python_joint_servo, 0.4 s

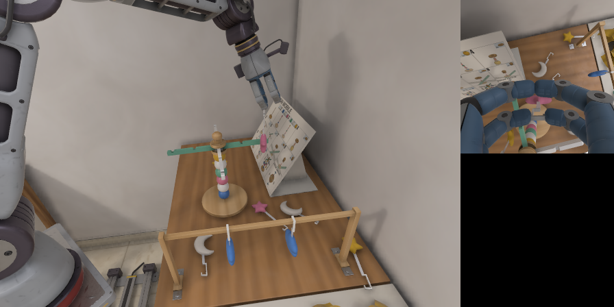R joints 15 24 81 -17 59 139, 904 -226 1148, 21 -32 -93, -84 -54 0, 0, tips 19 -9 130, 18 4 131, -18 15 130, -18 -15 131. Torso joints 387. Base. Camera 364 -535 1382, 63 56 -53, 63 -78 -8
arm.servo_j([0.255, 0.412, 1.421, -0.301, 1.034, 2.429])
arm.gripper.move(0.000)
arm.move_thumb(0.019, -0.009, 0.130)
arm.move_index(0.018, 0.004, 0.131)
arm.move_middle(-0.018, 0.015, 0.130)
arm.move_ring(-0.018, -0.015, 0.131)
torso.move(0.387)
base.move(0.000, 0.000, 0.000)

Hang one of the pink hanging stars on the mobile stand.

arm.servo_j([0.139, 0.448, 1.335, -0.244, 1.054, 2.427])
arm.move_thumb(0.019, -0.007, 0.130)
arm.move_index(0.018, 0.002, 0.129)
arm.move_middle(-0.018, 0.013, 0.129)
arm.move_ring(-0.018, -0.012, 0.130)
